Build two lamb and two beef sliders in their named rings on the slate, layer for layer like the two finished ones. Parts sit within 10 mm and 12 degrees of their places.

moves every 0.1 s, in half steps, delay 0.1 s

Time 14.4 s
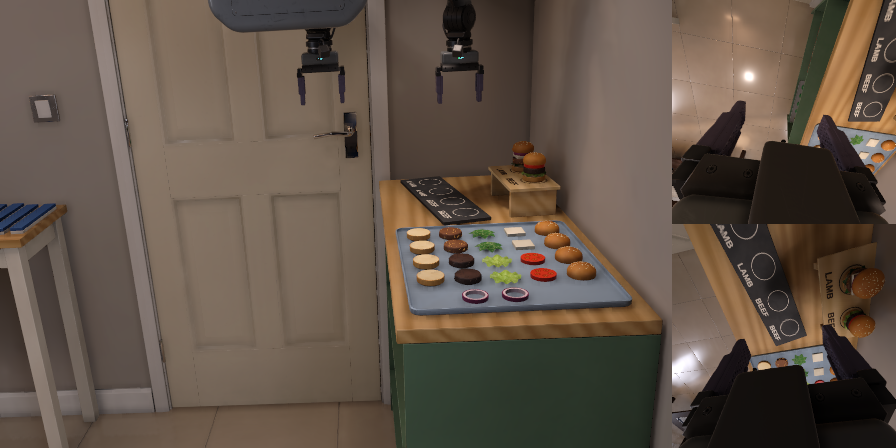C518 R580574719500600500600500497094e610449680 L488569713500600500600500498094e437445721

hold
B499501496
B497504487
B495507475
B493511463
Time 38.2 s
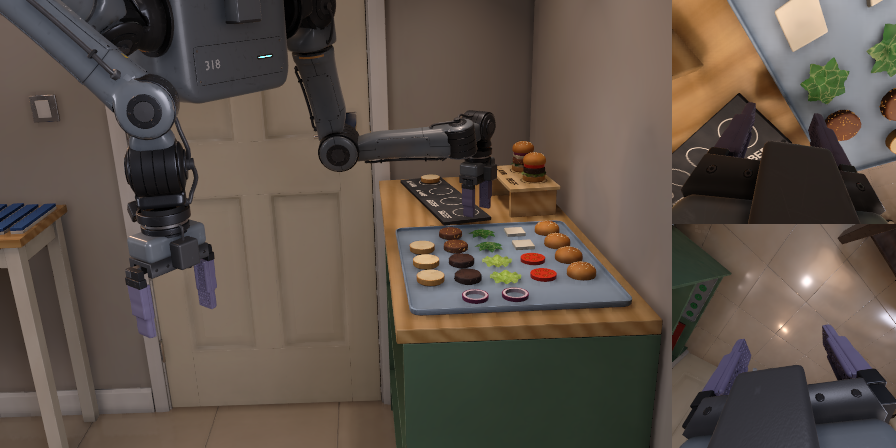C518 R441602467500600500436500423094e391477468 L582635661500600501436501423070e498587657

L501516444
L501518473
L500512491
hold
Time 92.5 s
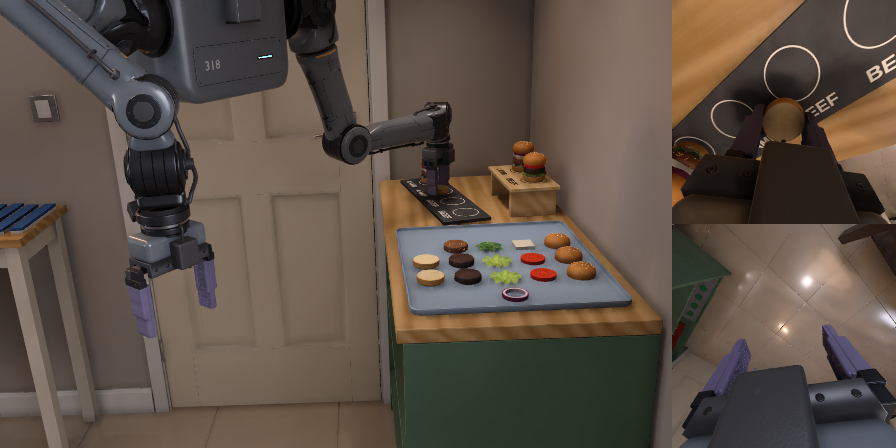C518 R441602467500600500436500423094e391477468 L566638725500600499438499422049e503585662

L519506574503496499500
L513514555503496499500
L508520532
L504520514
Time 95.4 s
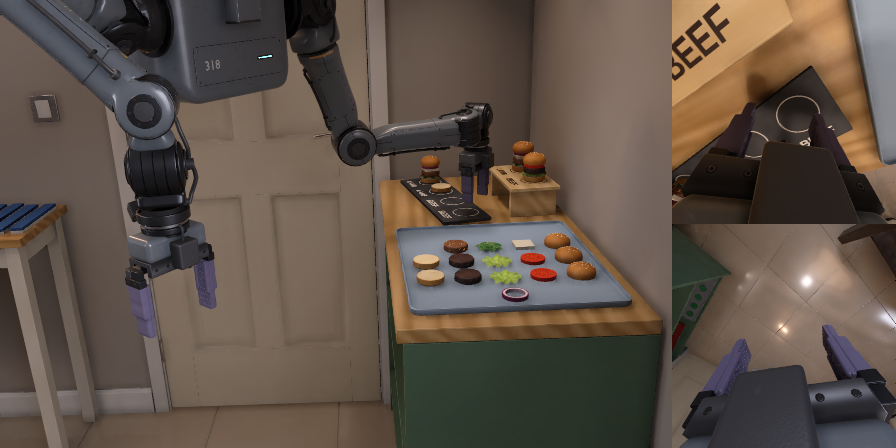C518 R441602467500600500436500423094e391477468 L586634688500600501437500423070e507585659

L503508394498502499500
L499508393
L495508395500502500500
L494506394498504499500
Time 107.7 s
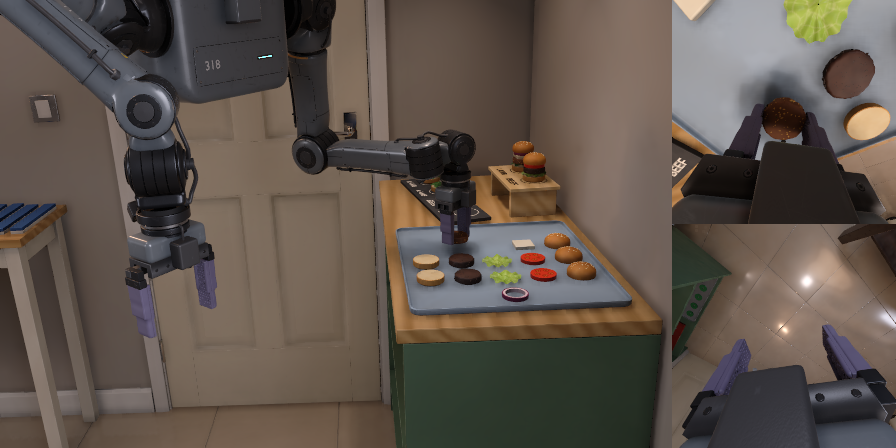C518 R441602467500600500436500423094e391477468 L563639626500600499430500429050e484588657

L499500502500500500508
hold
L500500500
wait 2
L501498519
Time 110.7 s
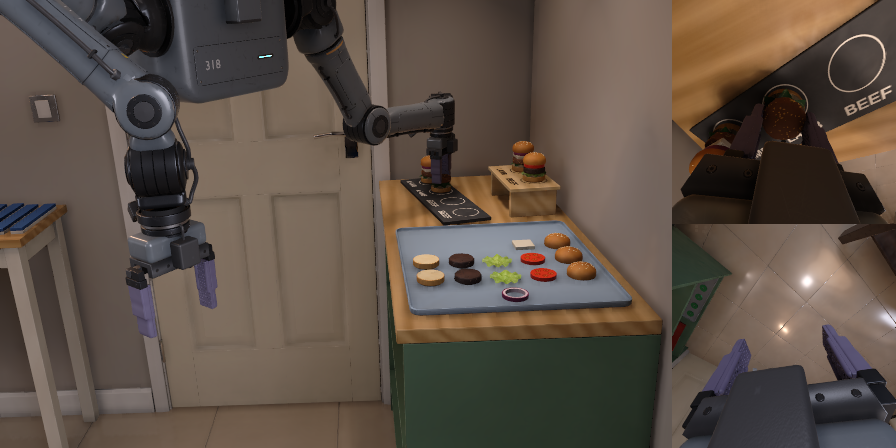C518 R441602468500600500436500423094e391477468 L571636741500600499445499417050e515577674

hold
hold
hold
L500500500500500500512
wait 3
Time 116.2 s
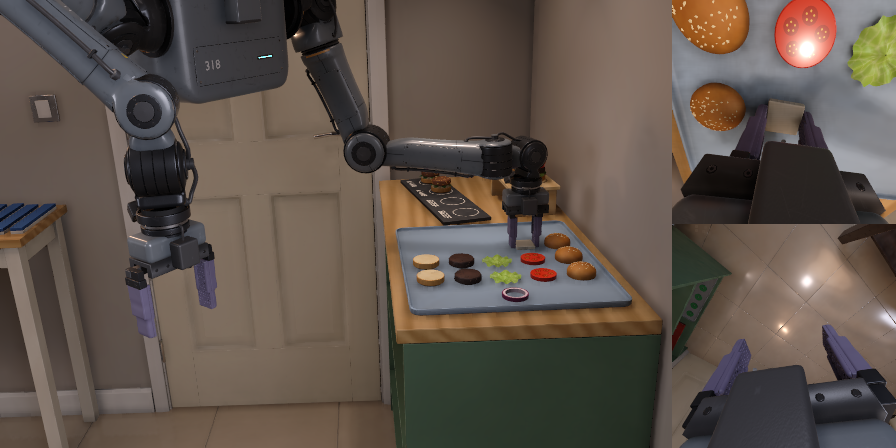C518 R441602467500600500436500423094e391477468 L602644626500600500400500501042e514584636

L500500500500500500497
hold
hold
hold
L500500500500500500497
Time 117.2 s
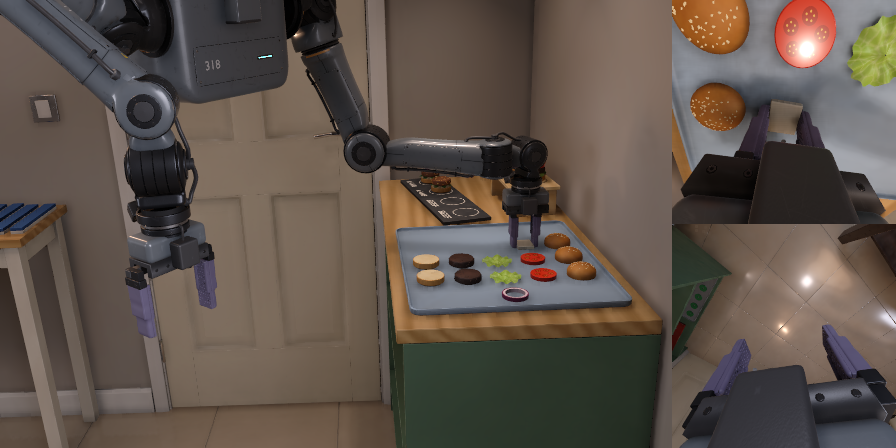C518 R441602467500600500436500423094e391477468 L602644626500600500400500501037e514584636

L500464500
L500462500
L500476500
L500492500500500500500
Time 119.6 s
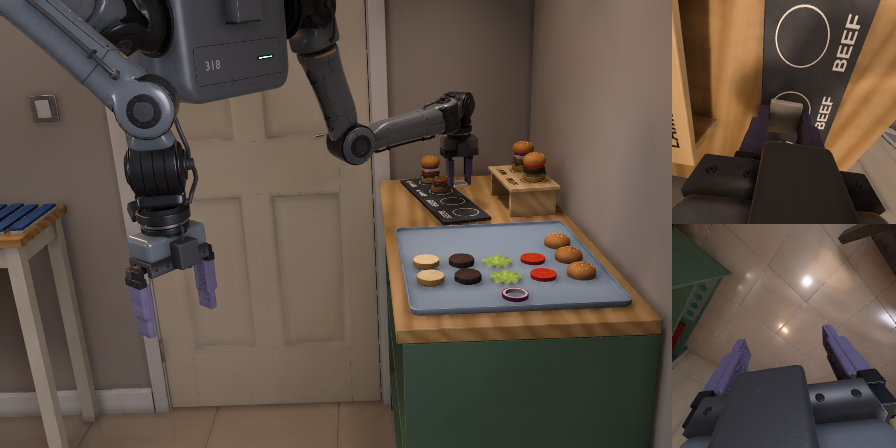C518 R441602468500600500436500423094e391477468 L578630713500600499401500488037e505585661

L474494598502496501500
L476498591502494501500
L480504575502494501500
L485510558
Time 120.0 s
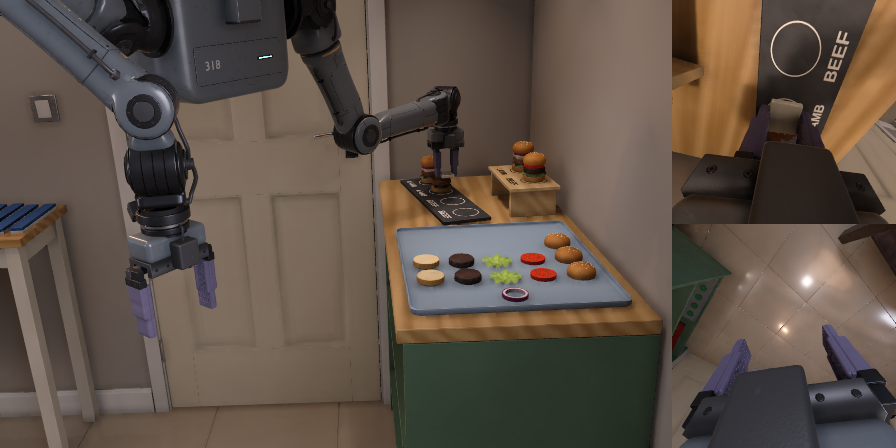C518 R441602468500600500436500423094e391477468 L572629734500600500401500484037e509581669

L492516532501498498500
L498520512
L499514502
hold
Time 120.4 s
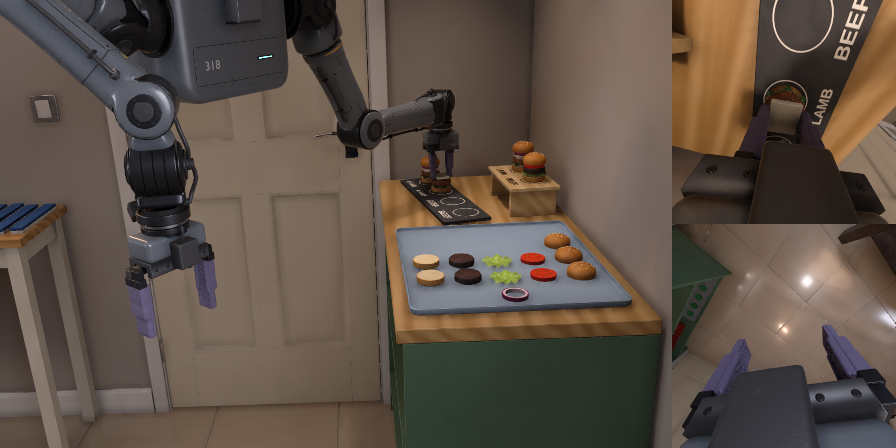C518 R441602467500600500436500423094e391477468 L570633741500600500401500483037e512579672

L500500500
hold
L501500498500500500529
hold
L500500500
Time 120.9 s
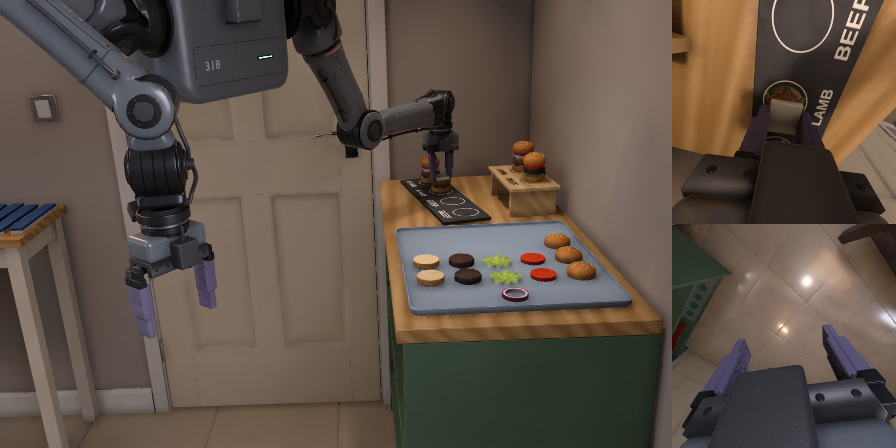C518 R441602467500600500436500423094e391477468 L570633741500600500401500483037e512579672

hold
hold
hold
hold
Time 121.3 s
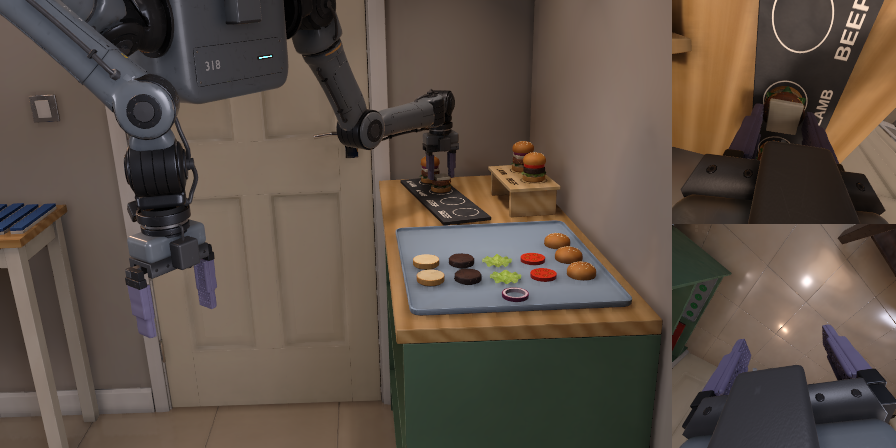C518 R441602467500600500436500423094e391477468 L570633741500600500401500483058e512579672

hold
L500498500
L500486496
L500474487
L502476458
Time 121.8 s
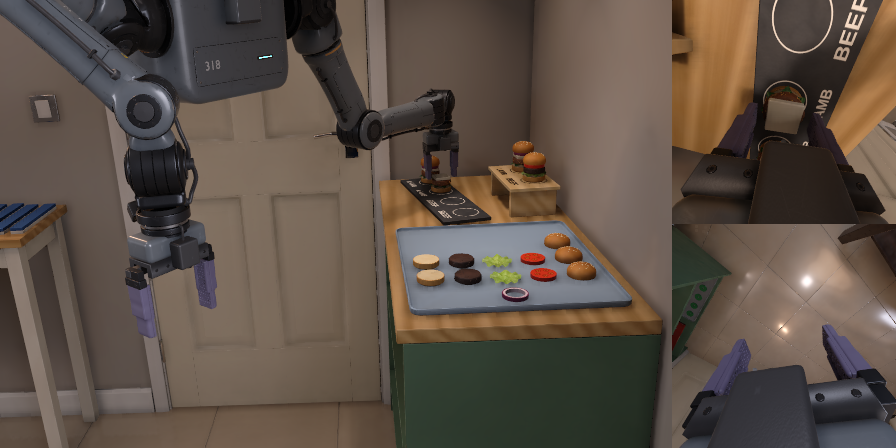C518 R441602467500600500436500423094e391477468 L570631740500600500401501483066e511579672

L504486429499498502500e472516476
L505498407e465520468
L505502398500498500500e460522460
L505506394e459520462
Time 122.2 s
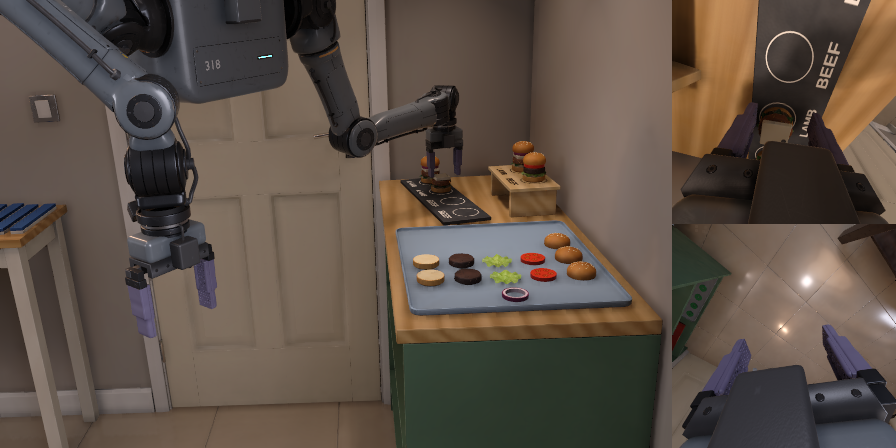C518 R441602467500600500436500423094e391477468 L571628726500600500402500482066e506583667

L505508394500498500500
L507508395
L505508394497498501500
L505508394497496501500
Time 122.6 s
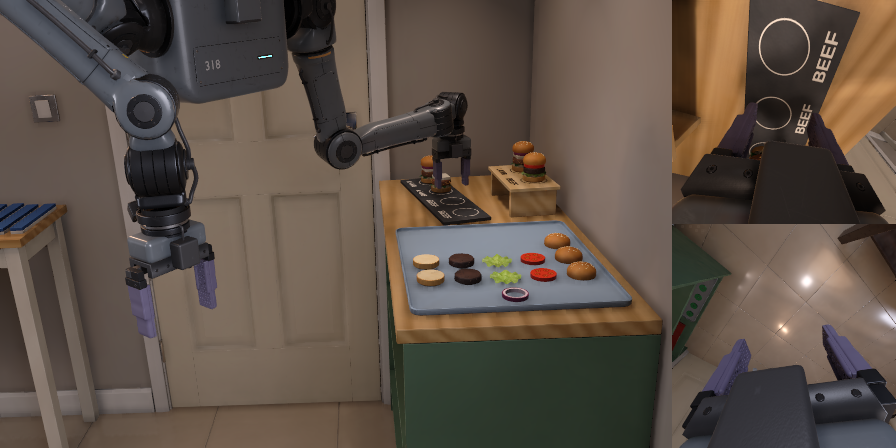C518 R441602467500600500436500423094e391477468 L573629699500600501402500480066e494587658

L507506395
L506506396
L506508396500498500500
L507508395
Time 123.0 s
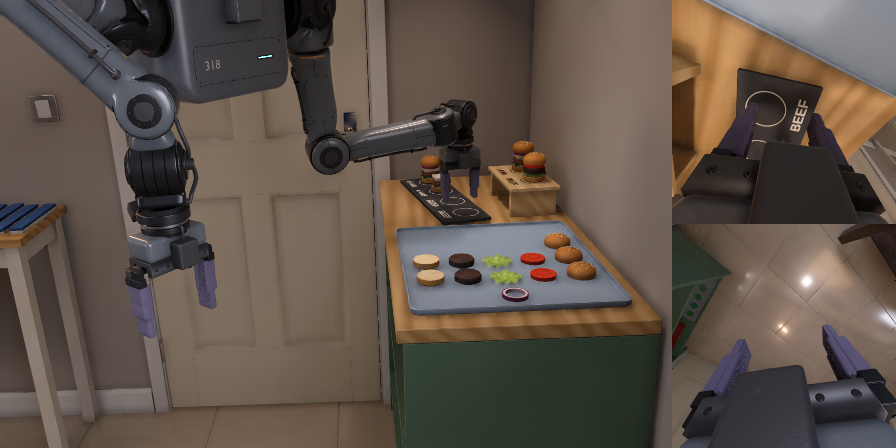C518 R441602467500600500436500423094e391477468 L574631678500600501402500479066e490588655

L507506395498498499500e496500498
L507506395
L507506395498498499500
L505506394
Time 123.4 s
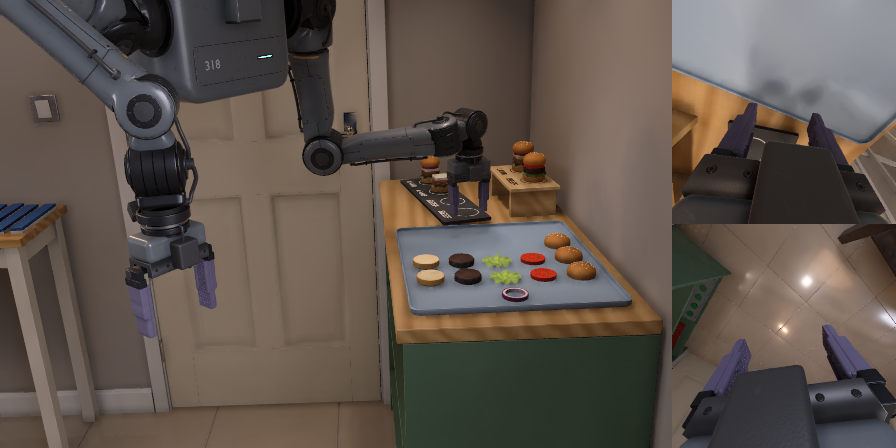C518 R441602468500600500436500423094e391477468 L576632655500600501403500477066e489588655

L505508394499498502500
L505508394
L507506395500498500500
L507506395498498499500
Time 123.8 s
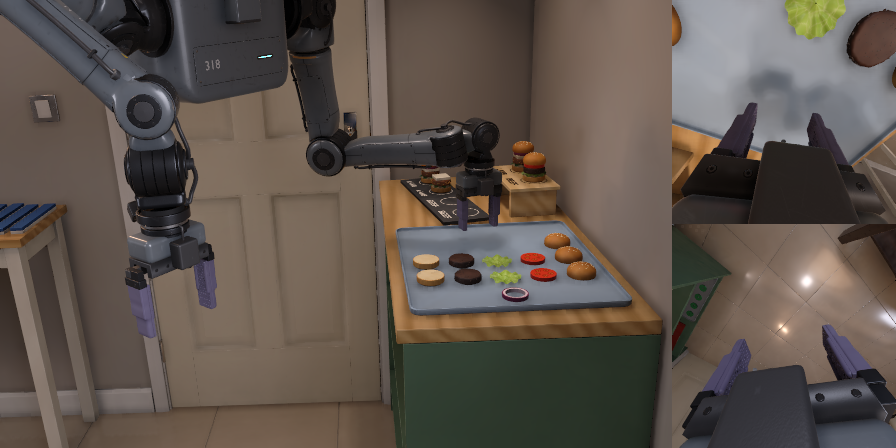C518 R441602468500600500436500423094e391477468 L577634631499600501403500476066e493588652

L505506394498498499500
L505506394
L507506395500498500500
L505506394
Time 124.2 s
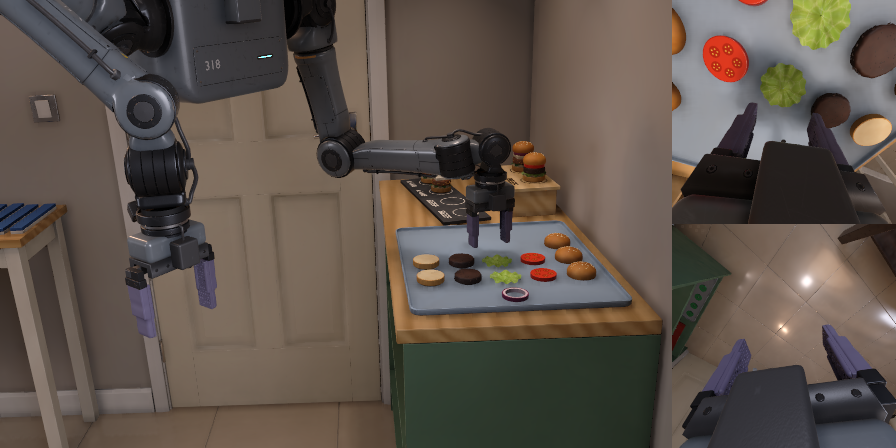C518 R441602467500600500436500423094e391477468 L579636607500600501403500474066e501588645

L505506394497498501500
L505508394497498501500
L506506396498498499500
L505506398500498500500
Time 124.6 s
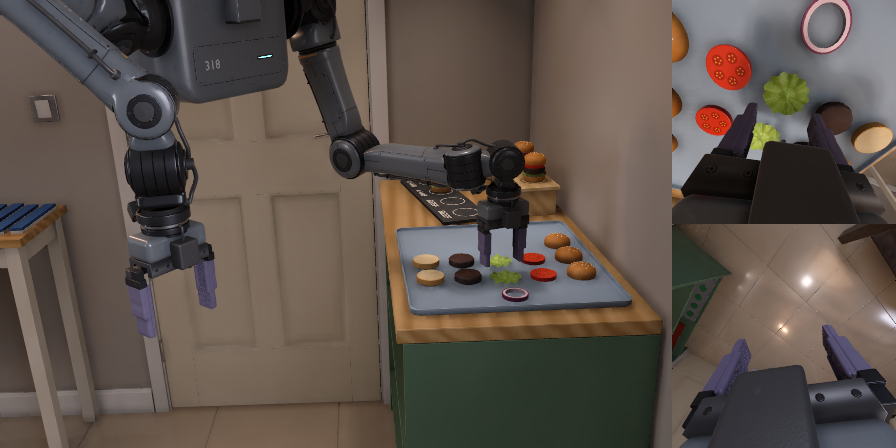C518 R441602467500600500436500423094e391477468 L580637583499600500404499472066e508585631

L504506404500498500500
L503504427
L502502454
L502502479
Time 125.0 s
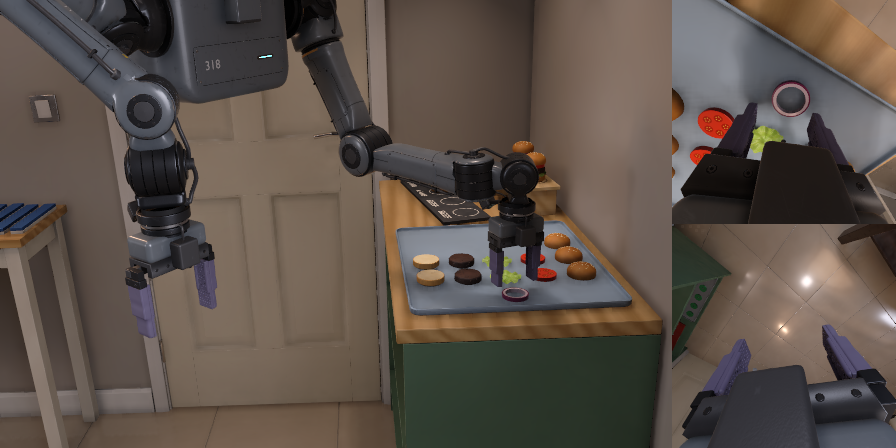C518 R441602467500600500436500423094e391477468 L581639563500600501404500471066e513580617

L501500494
hold
hold
hold
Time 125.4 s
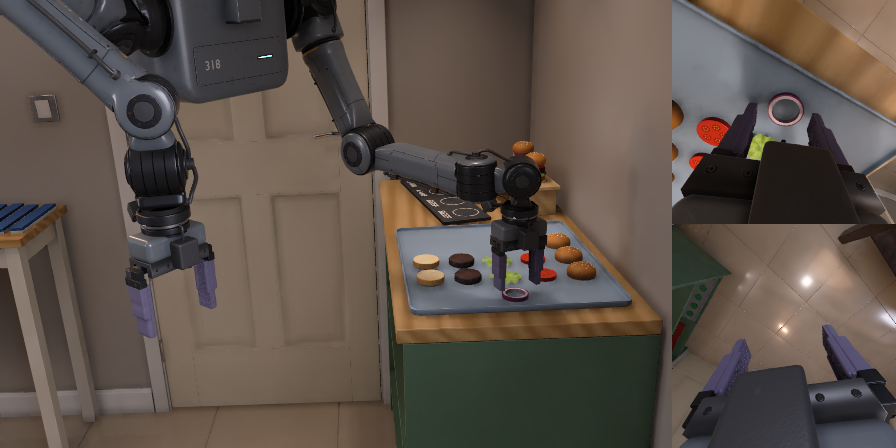C518 R441602468500600500436500423094e391477468 L581639560500600500404500471066e514579615

hold
L497516501500500500497
L497530501498498499496e491498484
L498528499e492498485
L499516497500500500500
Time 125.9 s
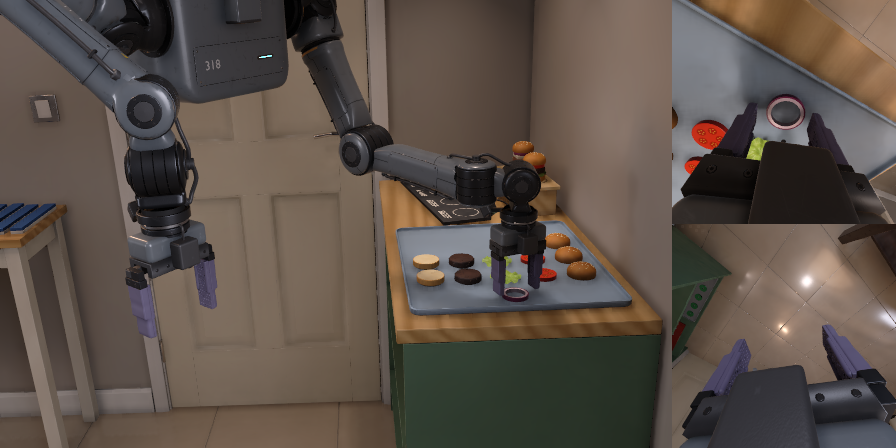C518 R441602468500600500436500423094e391477468 L581642560500600500404500470066e512579613

hold
L502502501500500500497
L500500500
L500500500500500500497
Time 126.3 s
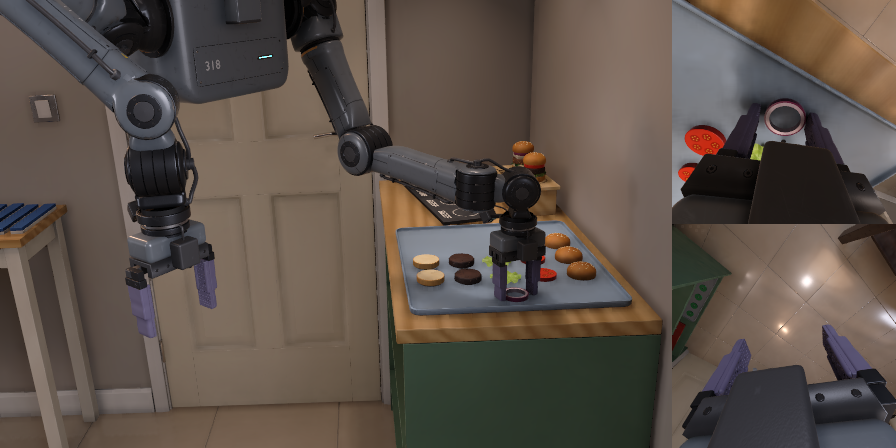C518 R441602468500600500436500423094e391477468 L581644560500600500404500470059e512579612

L500500500
L500500500500500500497
hold
L500500500500500500497
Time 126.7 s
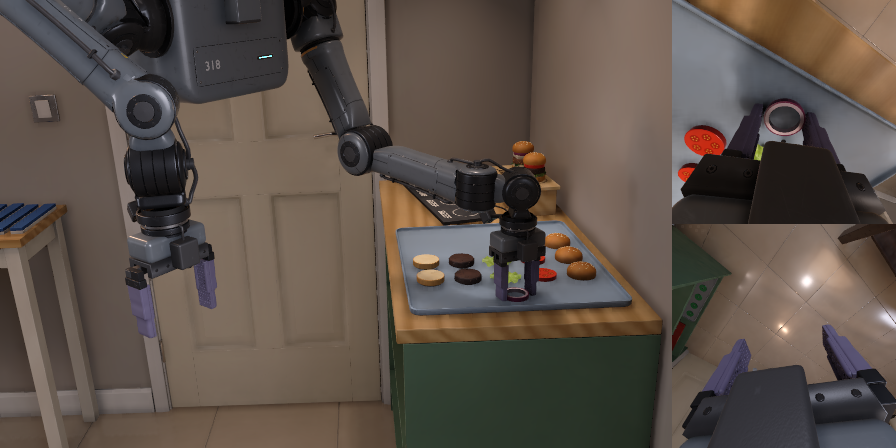C518 R441602467500600500436500423094e391477468 L581644560500600500404500470053e512579612

hold
L500500500500500500497
hold
L500498500
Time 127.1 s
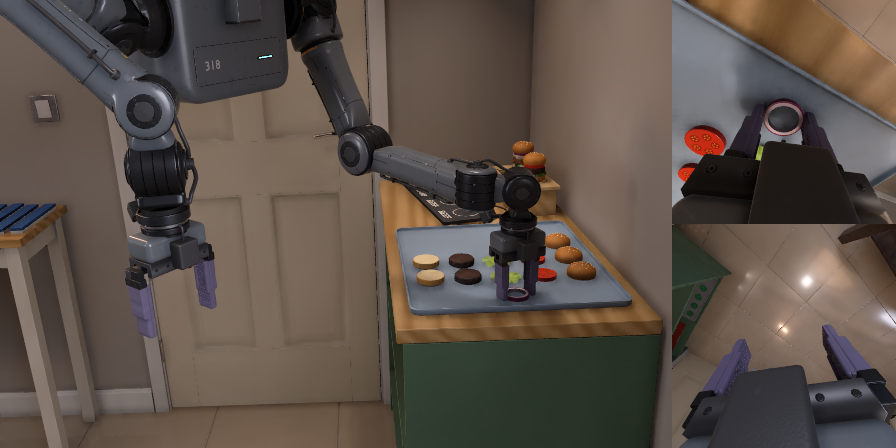C518 R441602467500600500436500423094e391477468 L581644560500600500404500470049e512579612

L500490500
L500482500500500500497
L500476500500500500496
L500474500500500500508
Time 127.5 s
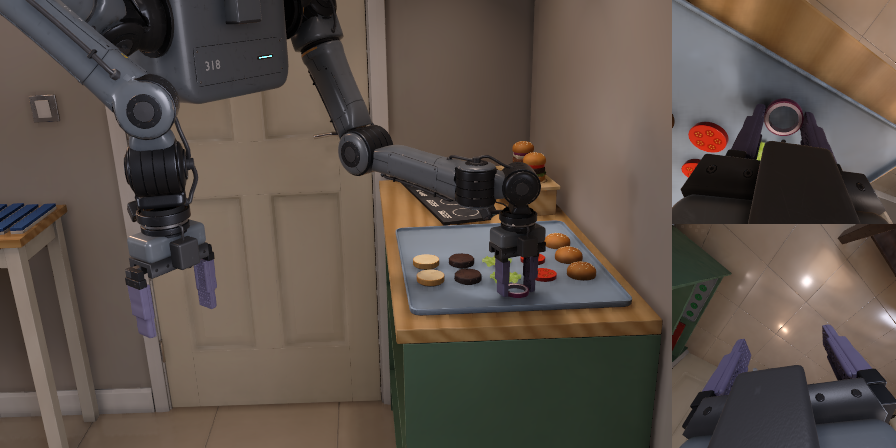C518 R441602467500600500436500423094e391477468 L581642560500600500404500470047e512579613

L500484500
L500496500500500500508
L500500500
hold
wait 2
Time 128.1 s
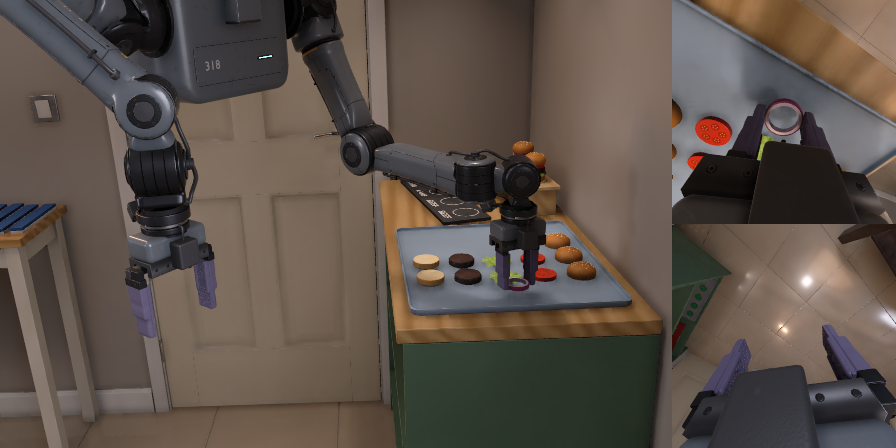C518 R441602467500600500436500423094e391477468 L581639560500600500404500471047e513579614

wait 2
L498498520
L497496544
L495496577
L495494597500498500500
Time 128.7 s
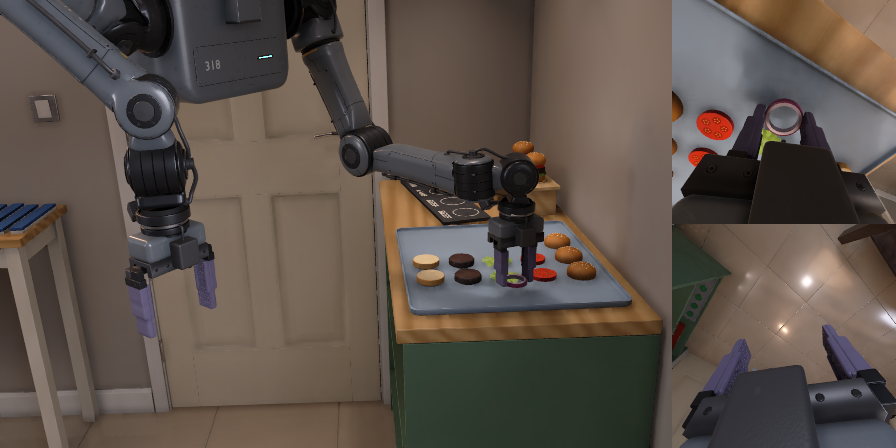C518 R441602467500600500436500423094e391477468 L581638565500600500404500471046e512581618

L497494607500496500500
L494492608502496501500
L494492608502496501500
L494494608
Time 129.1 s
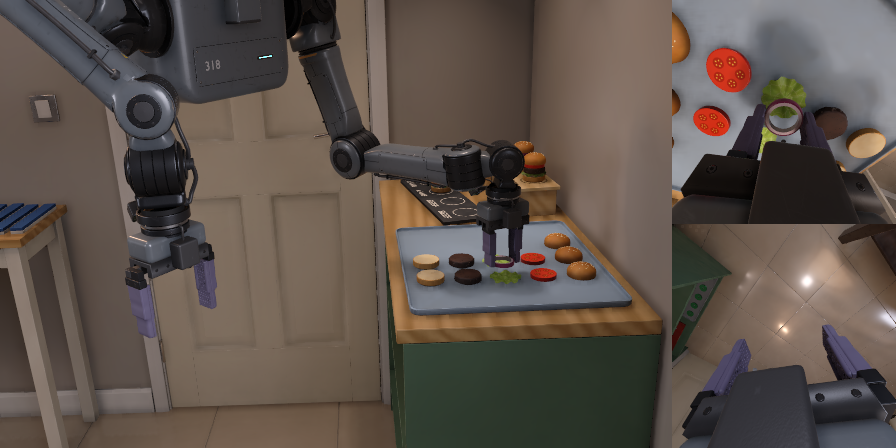C518 R441602467500600500436500423094e391477468 L579636588500600500405500468046e507586635

L494494608500498500500
L495492606500496500500e472504551
L495492606
L496492609502496501500
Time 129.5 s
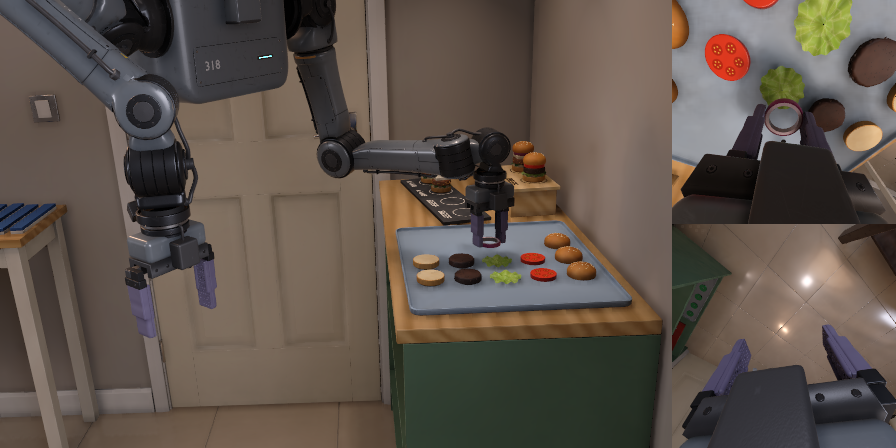C518 R440602467500600500436500423094e391477468 L578635612500600499406500466046e499588647

L494494608
L495494606502498501500
L495492606500496500500
L494492608501496498500
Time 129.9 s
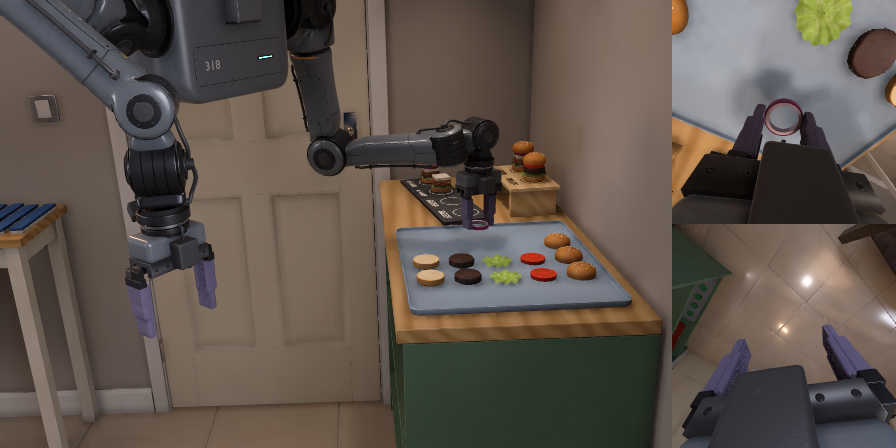C518 R441602468500600500436500423094e391477468 L577633636500600500407499464046e493588654

L494494608503496499500
L495492606
L497492607500498500500e503496515
L494492608500496500500e509496514
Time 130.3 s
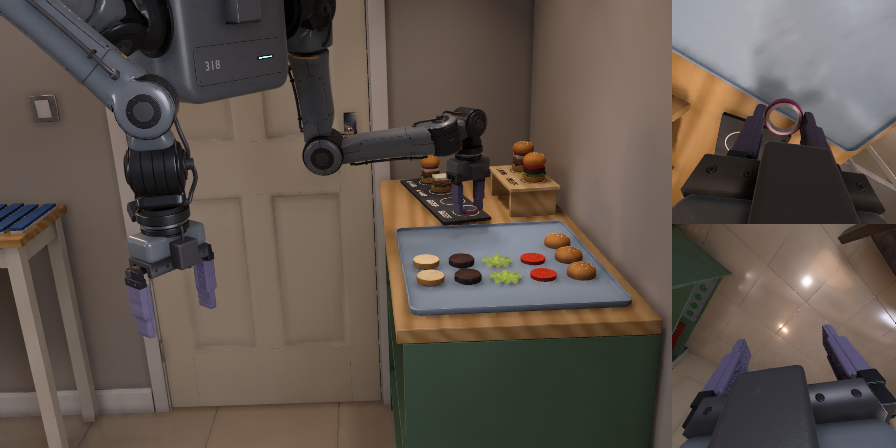C518 R441602467500600500436500423094e391477468 L575631660500600500408500462046e489588655

L494492608502496501500
L495492606
L497492607502498501500
L496492609500496500500
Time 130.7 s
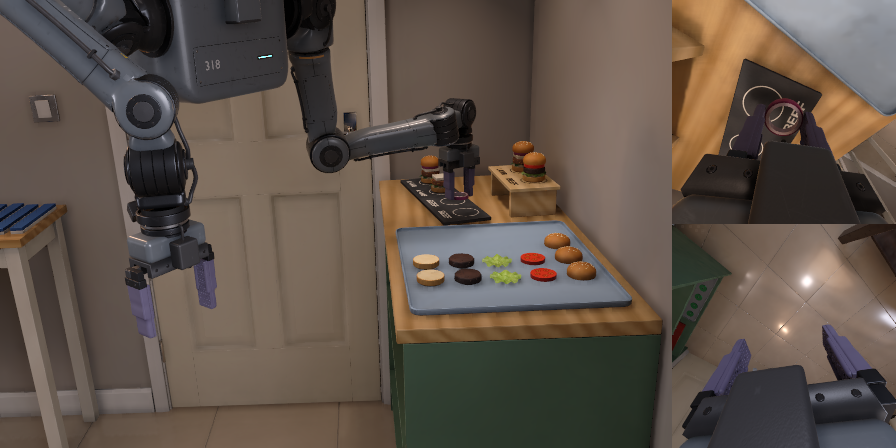C518 R441602467500600500436500423094e391477468 L574630684500600499408500460046e492587658

L494492608501496498500
L494492608503496499500
L494492608
L495492606502496501500
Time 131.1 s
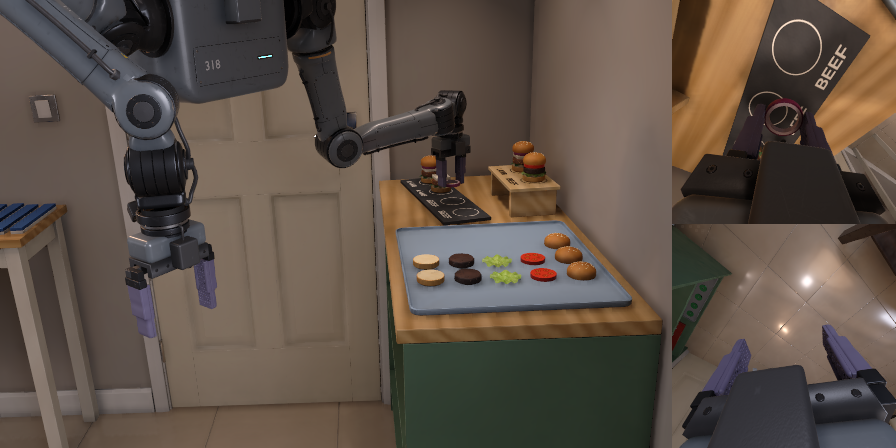C518 R441602467500600500436500423094e391477468 L572628709500600500410500457046e499586662

L495494602
L496496596501496498500
L496502580
L496510562502498501500
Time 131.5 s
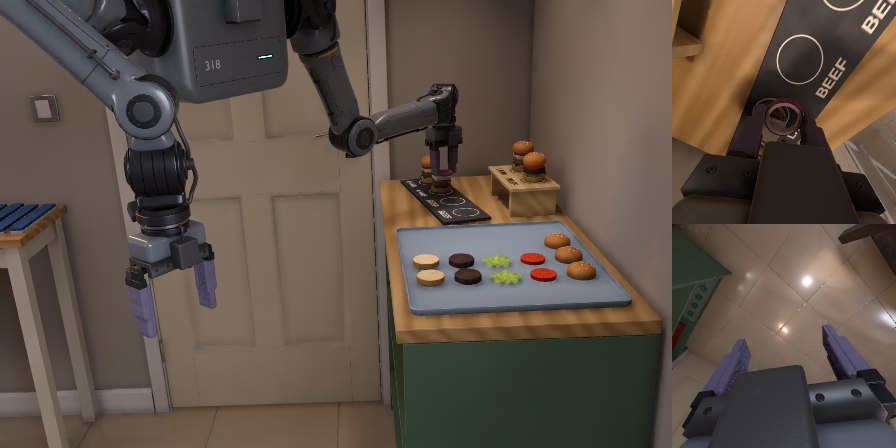C518 R441602468500600500436500423094e391477468 L571627732500600499411500455046e508581670

L497518535502498501500
L500520513
hold
L501504498
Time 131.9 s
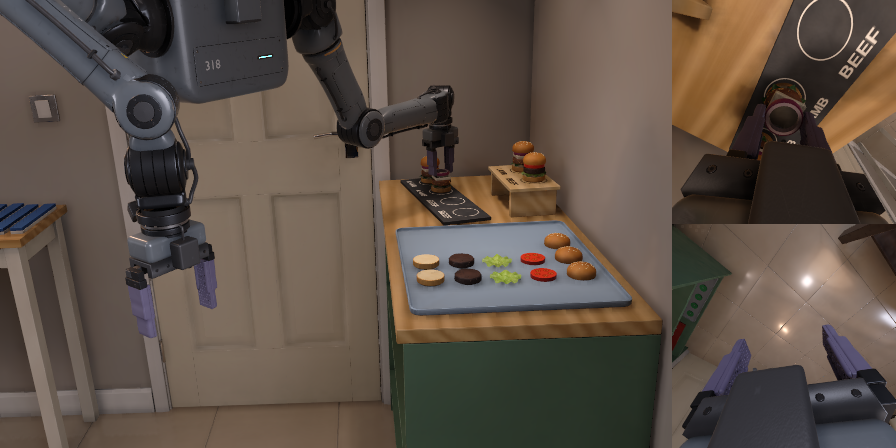C518 R441602468500600500436500423094e391477468 L570630741500600500411500454046e512578674

hold
hold
L500500500500500500522
hold
hold
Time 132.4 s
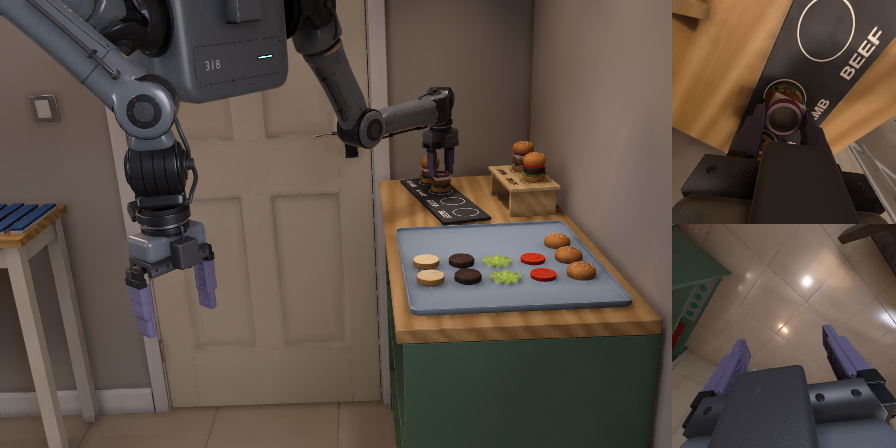C518 R441602467500600500436500423094e391477468 L570631740500600500411500454046e512578673

hold
hold
hold
L501498498
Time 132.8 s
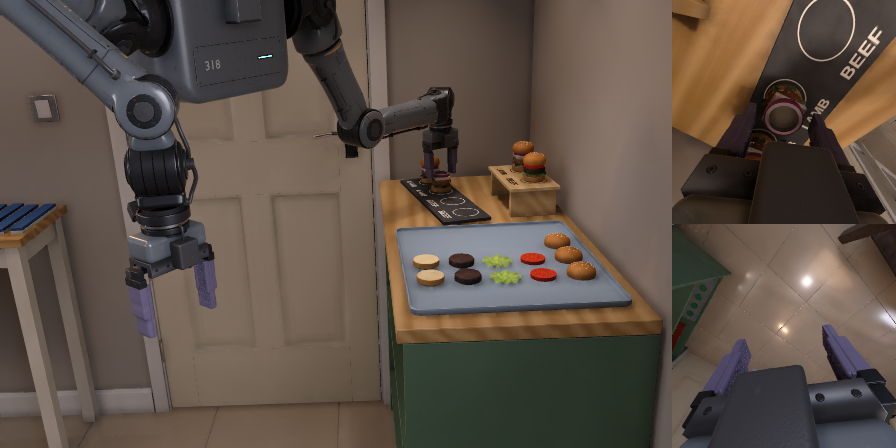C518 R441602467500600500436500423094e391477468 L570630741500600500411500454068e512578673

L502488492
L504480480
L511488451500496500500
L518500421500492500500
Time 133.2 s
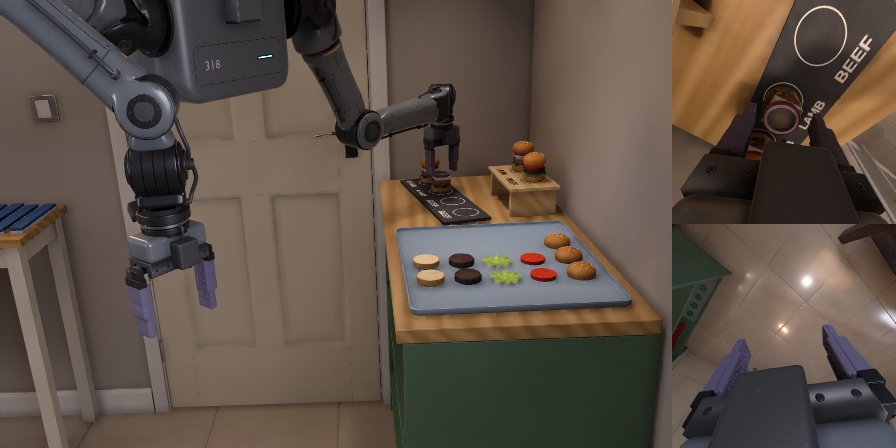C518 R441602468500600500436500423094e391477468 L571627737500600501412501453068e511579673

L524506401499490502500e479516471
L528508394500490500500e480514473
L528508394498490499500
L524508392497492501500
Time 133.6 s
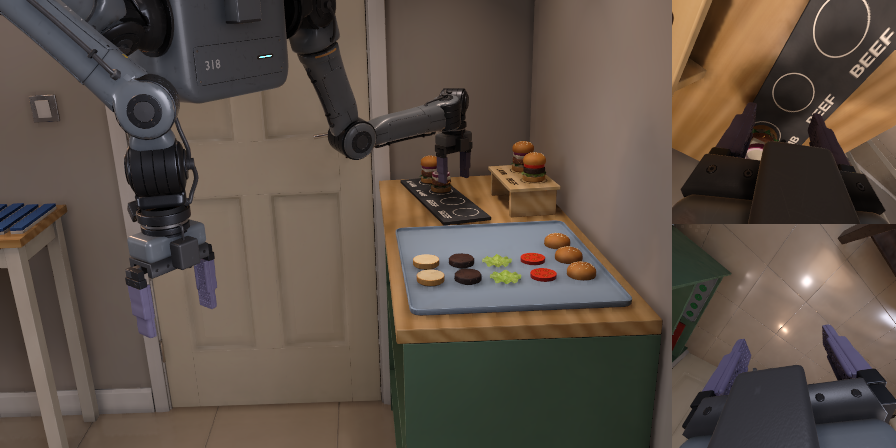C518 R441602468500600500436500423094e391477468 L577629715500600501415501447068e506583666

L526508393500492500500
L529508393500490500500
L530508394497490501500
L532506395498490499500
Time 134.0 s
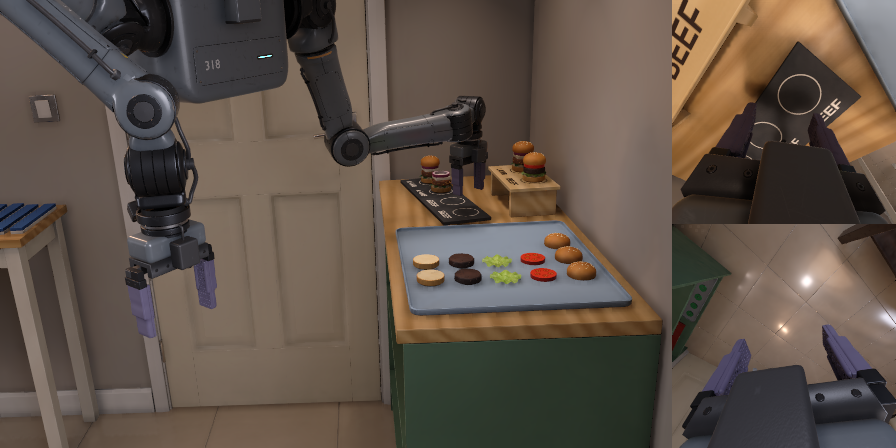C518 R441602467500600500436500423094e391477468 L583631691500600501419500441068e503585661

L536506396498492499500
L537508397498492499500
L541508399500490500500
L545508399500490500500
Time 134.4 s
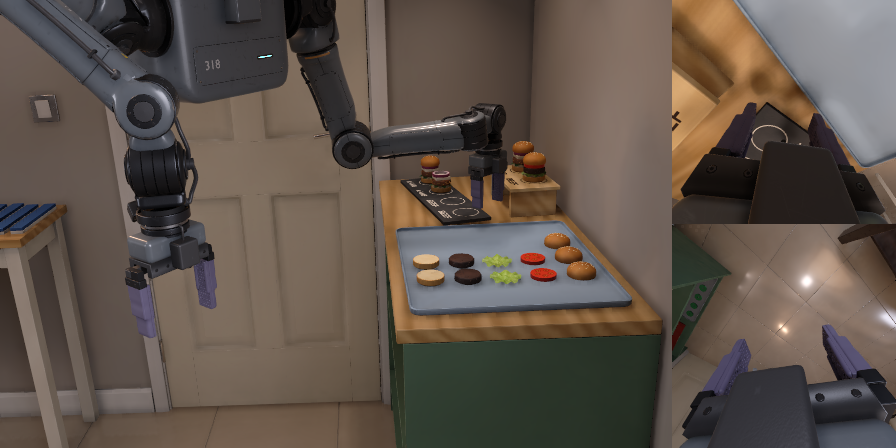C518 R441602467500600500436500423094e391477468 L591632668500600500424500435068e506585656

L551506402498492499500
L554506404498492499500
L560508410500490500500e567476448
L565508413500490500500
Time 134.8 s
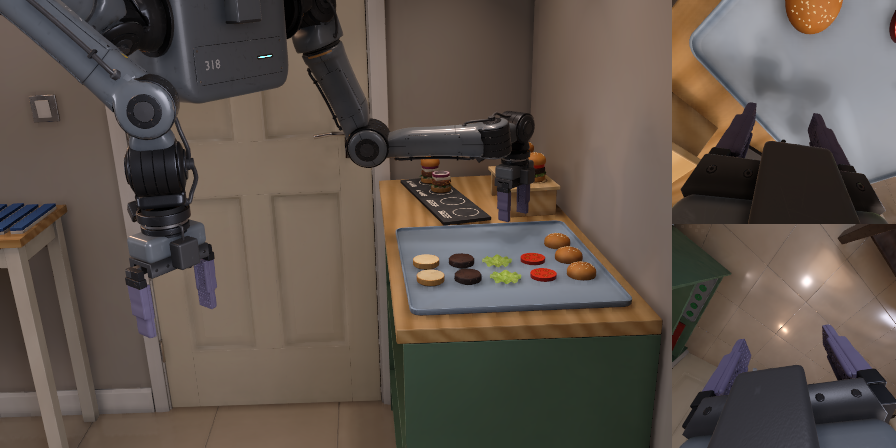C518 R440602468500600500436500423094e391477468 L605635644500600500430500429068e520581645

L572504418498492499500
L568506425498492499500
L553504444500494500500
L535502464
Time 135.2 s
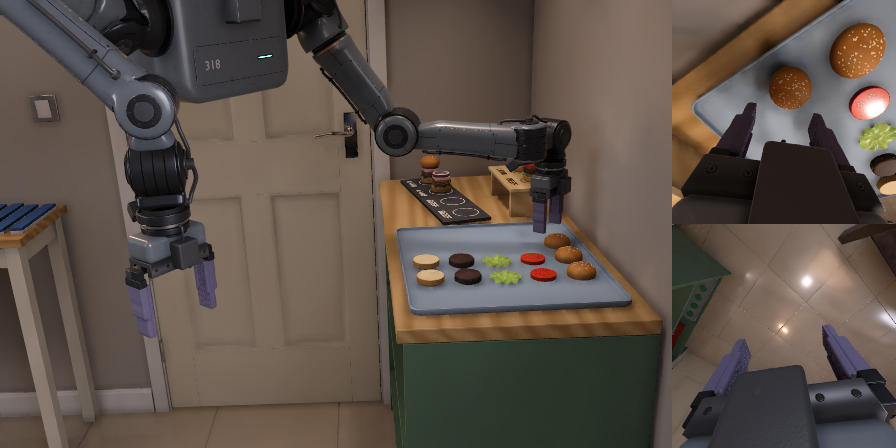C518 R441602467500600500436500423094e391477468 L619636628499600500434500425068e534572631

L518502484
hold
hold
hold
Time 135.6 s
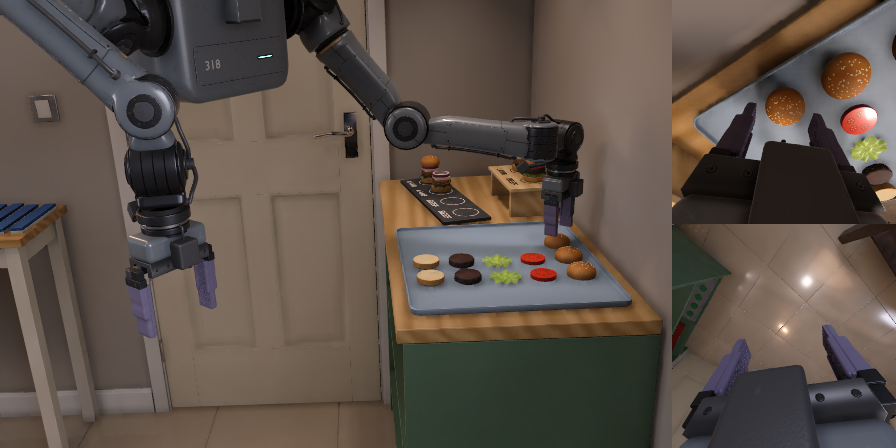C518 R441602467500600500436500423094e391477468 L621636626500600500434500425068e537570629

hold
hold
L499528502500500500497
L498552499500500500496
L497542496
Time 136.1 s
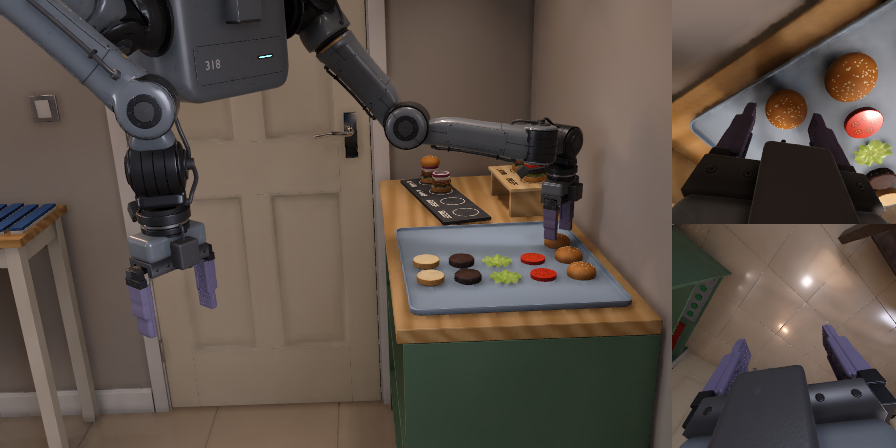C518 R441602468500600500436500423094e391477468 L621642626499600500434500425068e537570628

L501520498
L502508501500500500497
hold
L499500502500500500497
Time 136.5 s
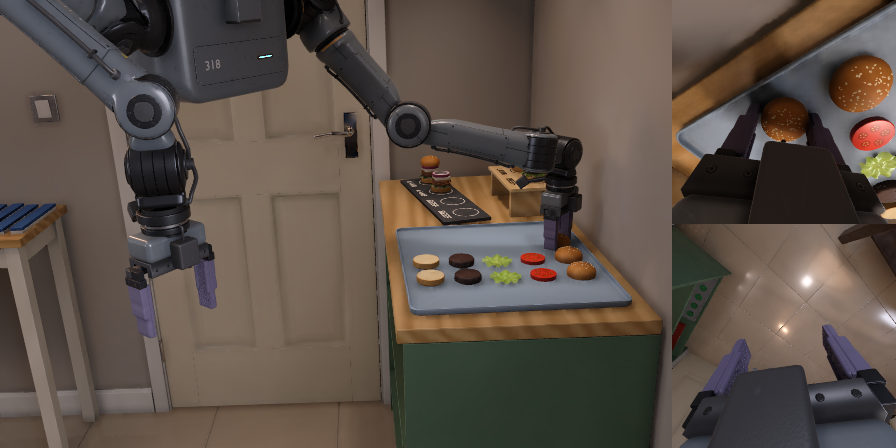C518 R441602468500600500436500423094e391477468 L621645626500600500434500425061e537569627

hold
L500500500500500500497
hold
hold
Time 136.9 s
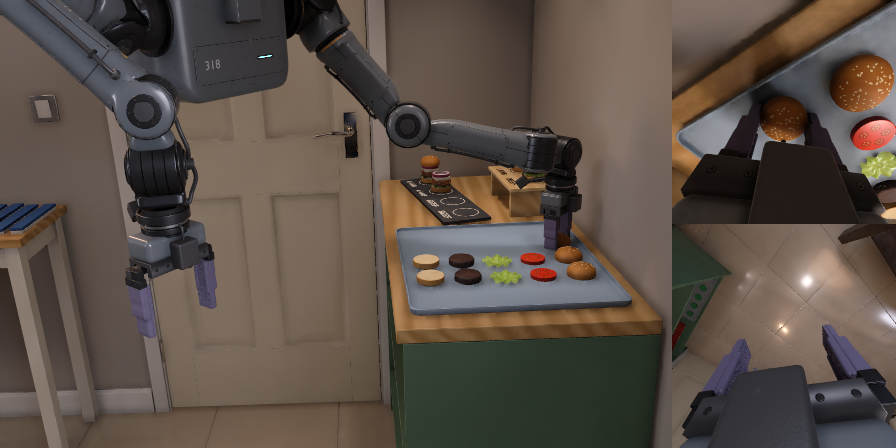C518 R441602468500600500436500423094e391477468 L621645626500600500434500425056e537569627

L500500500500500500497
hold
L500496500
L500484500
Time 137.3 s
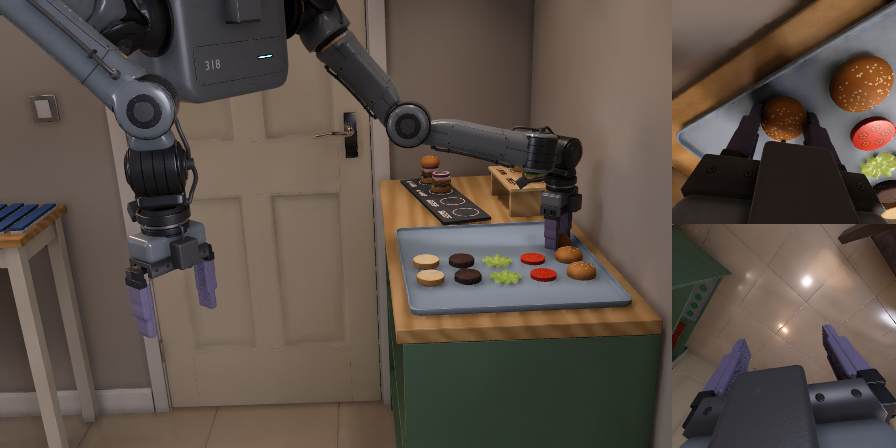C518 R441602467500600500436500423094e391477468 L621644626500600500434500425054e537569627

L500472500500500500497
L500464500500500500496
L500462500500500500508
L500476500500500500508
